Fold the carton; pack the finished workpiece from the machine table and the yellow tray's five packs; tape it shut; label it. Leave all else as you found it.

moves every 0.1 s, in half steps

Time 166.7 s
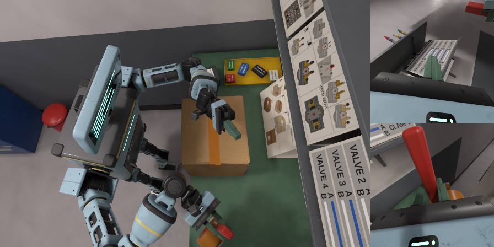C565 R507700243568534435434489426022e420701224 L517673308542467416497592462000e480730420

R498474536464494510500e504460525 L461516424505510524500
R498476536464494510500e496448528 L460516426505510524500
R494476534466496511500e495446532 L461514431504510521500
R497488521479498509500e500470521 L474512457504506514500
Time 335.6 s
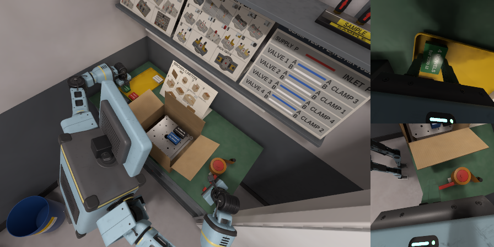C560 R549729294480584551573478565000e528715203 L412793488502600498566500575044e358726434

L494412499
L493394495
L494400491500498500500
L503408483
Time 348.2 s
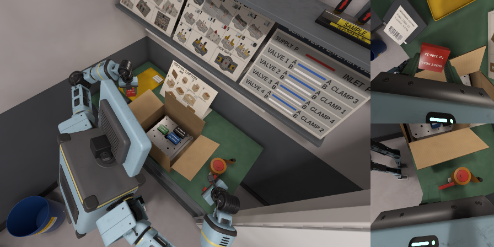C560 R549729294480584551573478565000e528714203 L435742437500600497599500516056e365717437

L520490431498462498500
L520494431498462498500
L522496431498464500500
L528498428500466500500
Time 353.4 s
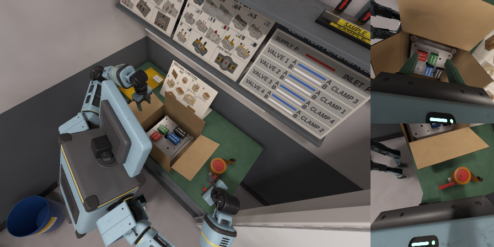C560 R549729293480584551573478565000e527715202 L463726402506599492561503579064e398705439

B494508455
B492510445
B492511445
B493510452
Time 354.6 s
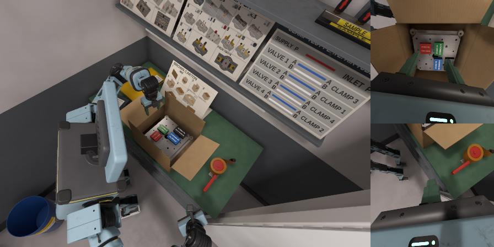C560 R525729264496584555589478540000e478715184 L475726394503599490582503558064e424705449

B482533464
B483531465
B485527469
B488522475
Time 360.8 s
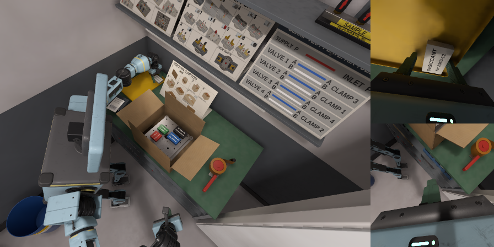C560 R505729262503584555593478528000e447715189 L474792519518597484567500574070e421732464

hold
hold
hold
hold
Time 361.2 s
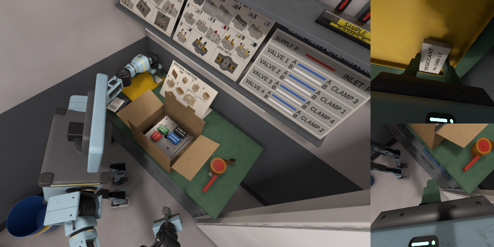C560 R505729262503584555593478528000e447715189 L474792519518597484567500574051e421732464

hold
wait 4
L500500502
hold
L500500500
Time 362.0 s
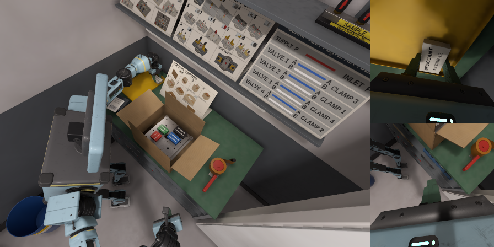C560 R505729262503584555593478528000e447715189 L474792519518597484567500574051e423732463

hold
hold
L496456501
L494414499
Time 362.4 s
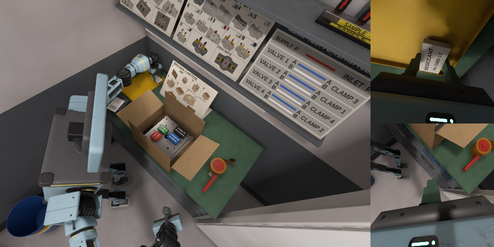C560 R505729262503584555593478528000e447715189 L474789519517597484567500574051e420730464

L489396494
L485400484
L485406470498500498500
L484414458498498498500
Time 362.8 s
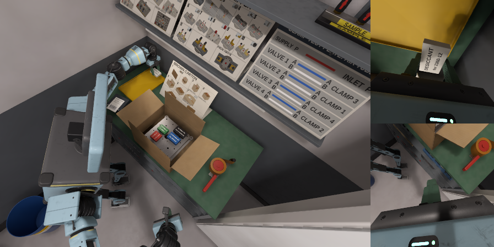C560 R505729262503584555593478528000e447715189 L471767515518597484567500574051e408722469

L488424443
L492432430
L495440418
L498446411
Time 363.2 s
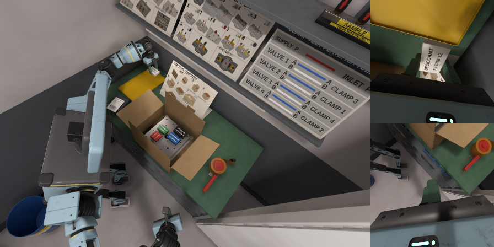C560 R505729262503584555593478528000e447715189 L468752501518597484567500575051e395720470

L498452407498500500500
L497454405
L497464401498498500500
L498474399
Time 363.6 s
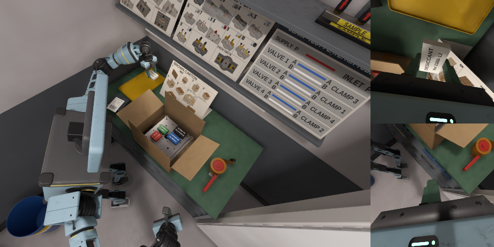C560 R505729262503584555593478528000e447715189 L467743481518597485566500575051e388720471

L500482396
L500488394498500498500
L500492394
L501494394
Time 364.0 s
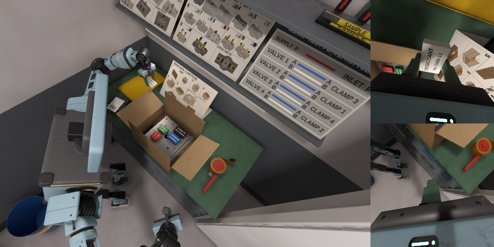C560 R505729262503584555593478528000e447715189 L466740459518597485565499576051e386720471

L508498395
L516502398e530490499
L529512401
L541520409498500500500
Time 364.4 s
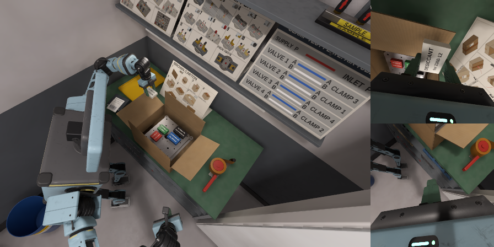C560 R505729262503584555593478528000e447714189 L468740439518597485565499576051e393718470

L550530414
L557532419
L560538424
L561542430e566484484
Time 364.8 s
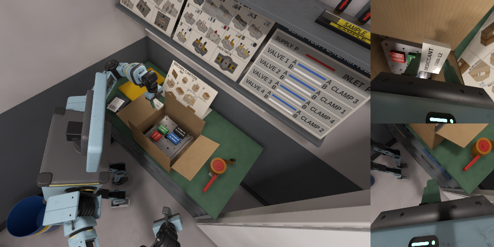C560 R505729262503584555593478528000e447714189 L481747419518597484565500576051e410720468

L563550434
L564552440
L559556445
L551556456
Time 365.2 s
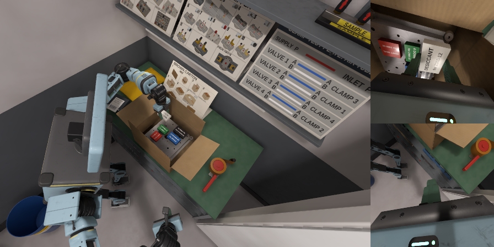C560 R505729262503584555593478528000e447715189 L494759406517597484565501576051e425719463

L539554467
L528552477
L520548486
L512542490
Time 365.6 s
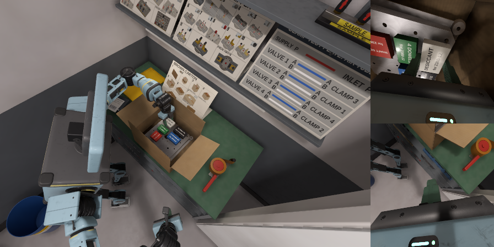C560 R505729262503584555593478528000e447715189 L500769400518597484565500576051e432724459

L505526495
hold
hold
hold
L500502500500500500511
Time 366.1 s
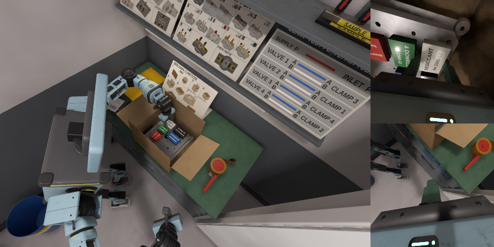C560 R505729262503584555593478528000e447715189 L501773399518597484565500576051e433725458

hold
hold
hold
L497484505
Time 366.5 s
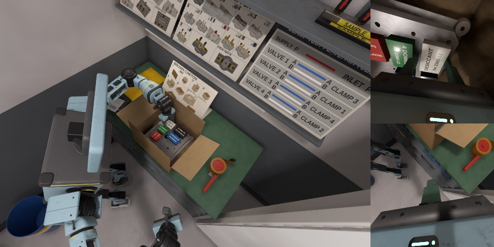C560 R505729262503584555593478528000e447715189 L501774399518597484565500576062e433725458

L490458510e487476508
L482436515
L475432519
L472432523
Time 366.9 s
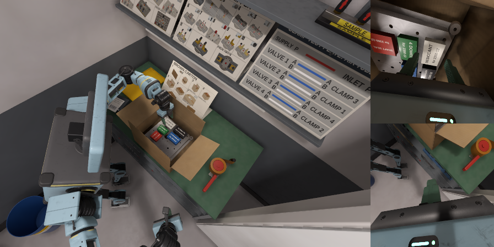C560 R505729262503584555593478528000e447715189 L498762402518597484565500576062e429720460

L469434530
L463434533
L459436534
L468450526
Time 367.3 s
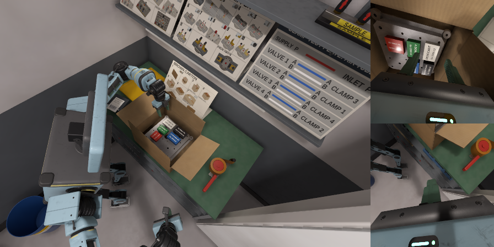C560 R505729262503584555593478528000e447715189 L490748409518597484565500576062e421716464

L486476513
hold
hold
hold
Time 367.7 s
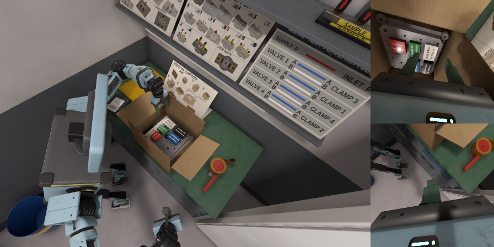C560 R505729262503584555593478528000e447715189 L488745411518597484565500576062e420715464

B500498501
B501494505
B502488511
B503481516
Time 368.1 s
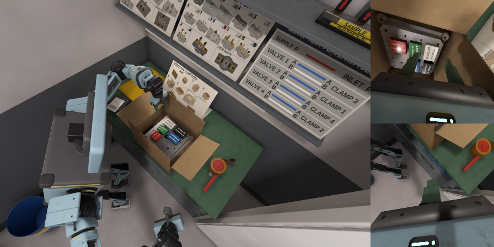C560 R506729262503584555593478530000e450715188 L487745410518597484564500577062e418715463

B504475521
B505470524
B506467527
B506466528
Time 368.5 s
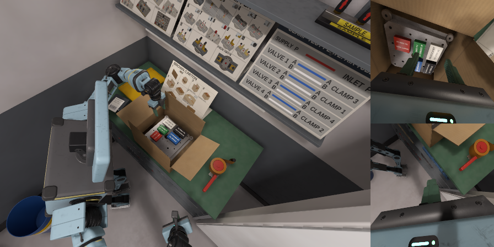C560 R514729258499584555591478536000e464715181 L485745405519597486559500581062e413715453

B506466529
B506467528
B505470526
B504473523
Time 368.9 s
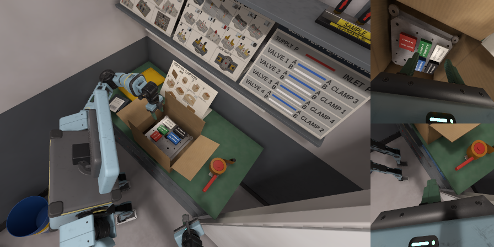C560 R524729256494584555587478544000e480715175 L483745400520597488552500586062e406715441

B504478519
B503483514
B502490508
B501496504
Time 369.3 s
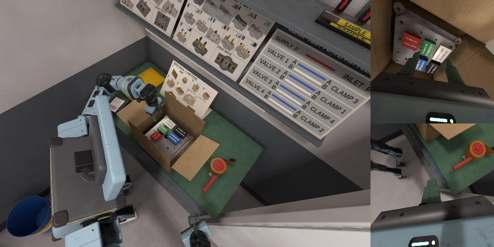C560 R530729255491584554585478547000e489715172 L482745396521597489548500588062e404715435

B500496504
B501490509
B502483516
L503498493500500500500 B503476522
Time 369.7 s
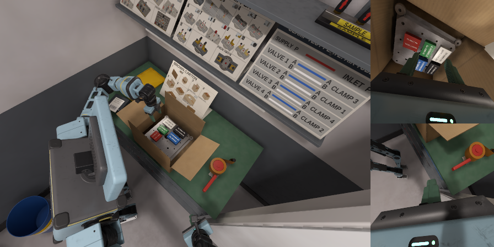C560 R531729256491584554584478549000e494715171 L480745397521597489546500589062e401715431

B504471526
B505468529
B505466530
B505466531
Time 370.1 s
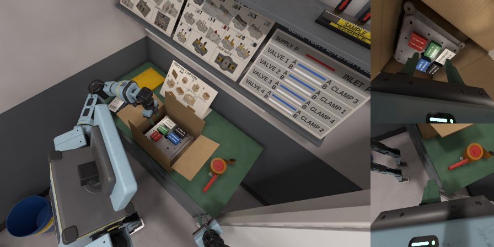C560 R541729255486584553579478557000e511715167 L478745390522597491538500593062e396715419

B505468530
B504471528
B503475524
B503480519
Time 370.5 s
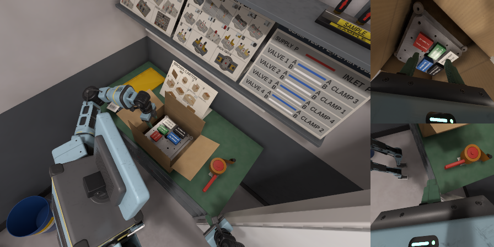C560 R551729256481584551574478563000e527715166 L476745385523597493530500596062e391715407

B502486512
B501493506
hold
hold
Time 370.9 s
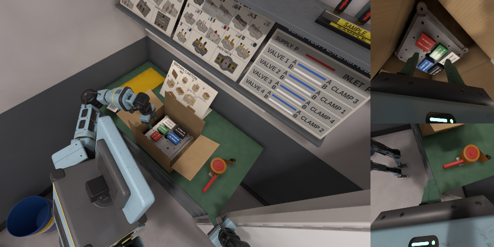C560 R553729256480584551573478565000e532715166 L476745384523597493527500596062e391715404

hold
L502500500
hold
hold
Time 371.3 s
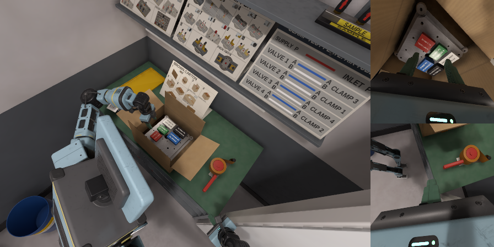C560 R553729256480584551573478565000e532715166 L475745384523597493527500596062e391715404

hold
R500502512504500501500 L498492513492486501460
R504504524508500501500 L499482527484472503460
R505504530510500500500 L498478533482468501460
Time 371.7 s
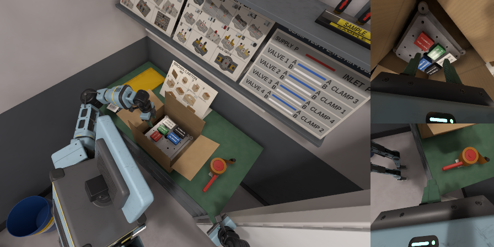C560 R553730258480582554573476564000e532715166 L475743387523597490517506598047e390715404

R503504530511498502500 L498480533482468501460
R503504530511498502500 L497480531482466503467
R503504530511500502500 L499478531482466503500
R503506530511500502500 L501476530482468503500
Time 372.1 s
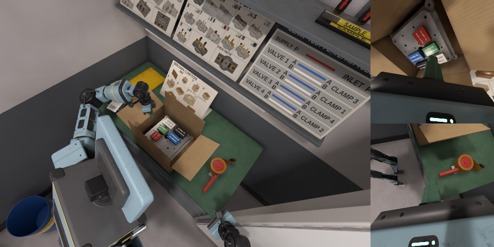C560 R554730265478577559573472563000e534716168 L475738393525595483493520598000e389715404

R503506530510500500500 L502476532482468503500
R505504530510498500500 L504474532482468503500
R506504532511498502500 L504474534482466503500
R504504532511500502500 L504474534482466503500
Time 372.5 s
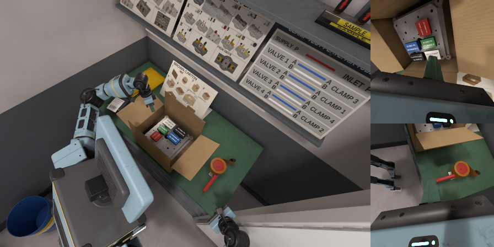C560 R555732272477572565572468561000e536717171 L476732400527593476469532589000e391714403

R504506532509500503500 L504474534482468503500
R504504532509498503500 L504472532483468505500
R504504532507498503500 L504472532483468505500
R505506530507500503500 L504472534483468505500e514484498
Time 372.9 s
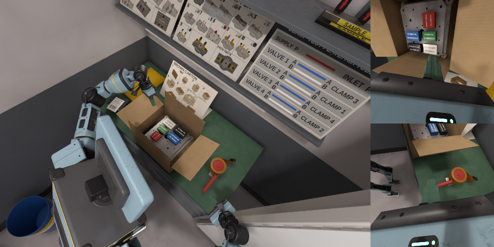C560 R556732278475568569572466560000e538718174 L476727407530591471450541576000e393712403

R505506530507500503500 L504474534483468505500e514482498
R503506530507500503500 L504474534483468505500
R504506532505500503500 L502476534481468505500
R504504532505498503500 L500476535481468505500
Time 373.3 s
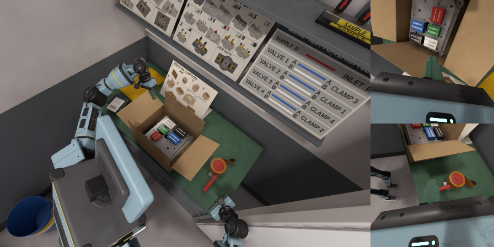C560 R557734285473564572573466559000e540719179 L477721415535587466430548552000e397709403

R503504530505498503500 L500478533483468505500
R505506530503500504500 L498482533483468505500
R510510535501500504500 L500488536481468505500
R513512536501498506500 L500492536481468505500
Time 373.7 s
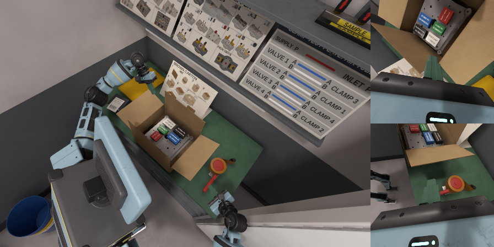C560 R556734290471562573573465558000e543720184 L476716421539584463420551531000e400707402

R514512534 L498494535481468505500
R513512528499500504500 L495494529481468505500
R506500499500500500500 L508502488506510499500
R506500499
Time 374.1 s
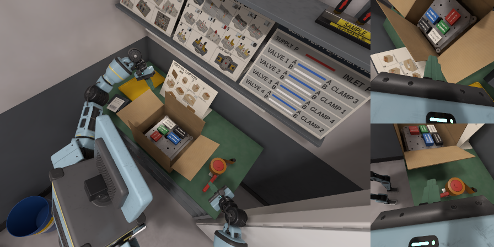C560 R557735294469561573573466559000e544720186 L475715426543582462415551512000e400706402

hold
hold
hold
R474494523493496495500
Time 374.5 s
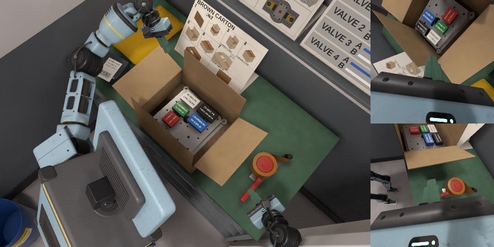C567 R567774297472561574575467557000e550759189 L491754430540582460417551521000e415745411

R444488551486490493500
R427484571484488493500
R435480576487490495500
R448482579492492500500
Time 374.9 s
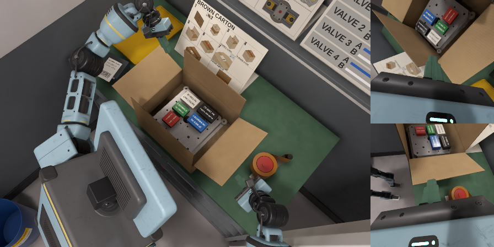C567 R555770310470570565569469565000e554753202 L492754430540583460417551521000e415745411

R461486586495494503500
R477494593498496509500
R488502597499496513500
R499512598499498516500
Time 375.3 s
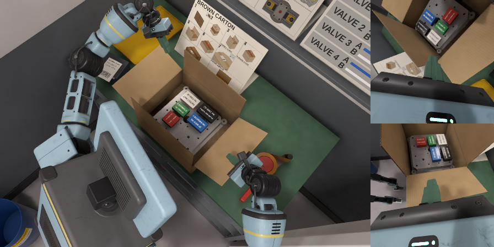C567 R549769327464570562568474569000e556751223 L492754430540583460416551521000e415745411

R505516591501500516500
R504512556500500510500
R502504520501500504500
hold
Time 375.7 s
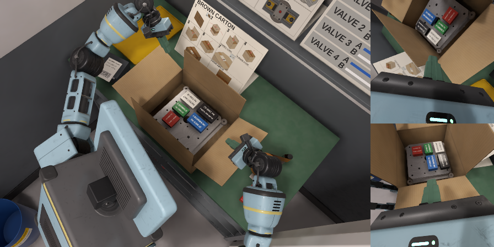C567 R549771343457567561569481570000e555753237 L492754430540583460416551521000e415745411

hold
hold
hold
hold
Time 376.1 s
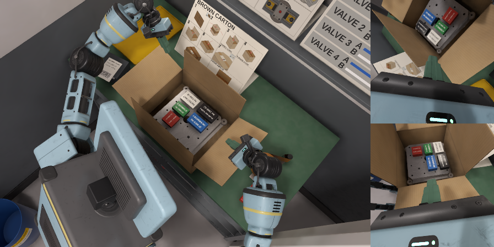C567 R549771342457566561570481569000e555753236 L492754430540583460417551521000e415745411

L498500500
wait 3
L498500500
L492500502500498500500 B499501497
L487500505500496500500 B499503492
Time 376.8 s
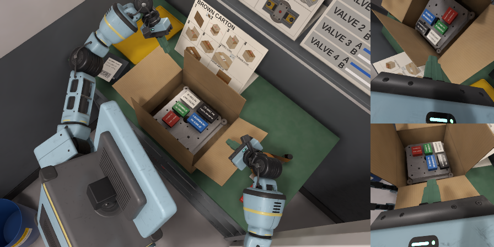C567 R550771342457566562570481569000e555753236 L491754430540583461416551521000e414745411

L479500507500494500500 B498504488
L475500507500494500500 B498505485
L471500508500494500500 B497505483
L467500509500492500500 B497506481
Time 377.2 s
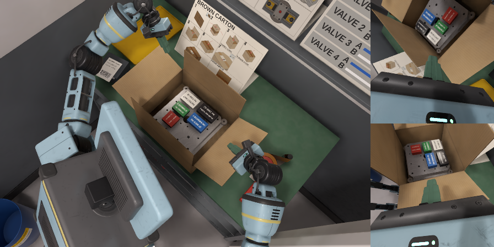C567 R551771337461566564573481565000e552753231 L491754430540583461416551521000e413746413

L463500510500492500500 B497506479
L463500510500492500500 B497507478
L466500512500492500500 B497507479
L468500511500492500500 B497506480
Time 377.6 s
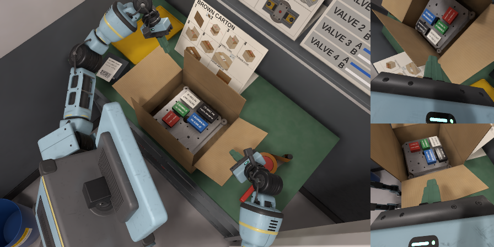C567 R552771332464566566577481561000e547753225 L492754430540583461417551521000e412748417

L469500509500494500500 B498506482
L475500506500494500500 B498505485
L481500506 B498504488
L487500505500496500500 B499503491
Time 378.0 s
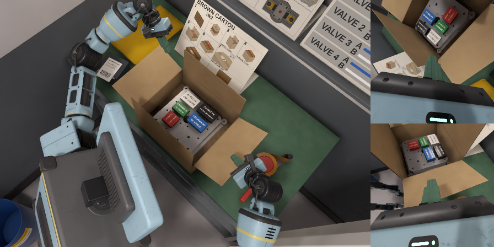C567 R553771327468566567580481557000e542753221 L492754430540583461417551521000e412750419

L492498502 B499501495
L498500500
hold
hold
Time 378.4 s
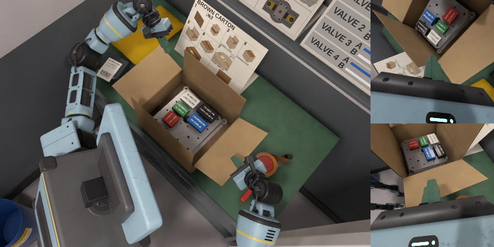C567 R553771326468566568580481557000e542753220 L492754430541583461417551521000e412750419

hold
R513496505 L469496509494486501500
R524494509498498498500 L438492516486474503500
R527492512497498497500 L420490519484468503500
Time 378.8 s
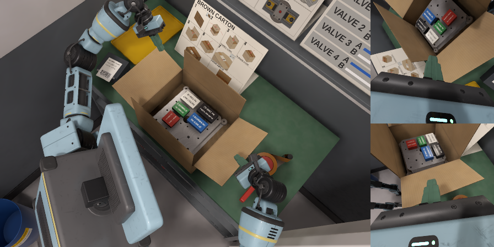C567 R557770327468567567579481558000e542752223 L483753432544581461414551507000e406751419

R529492512497498497500 L422490519484468503500
R533496509 L427490520484468503500
R534498507500498498500 L428492518484468503500
R531500503498498498500 L430496517482470504500
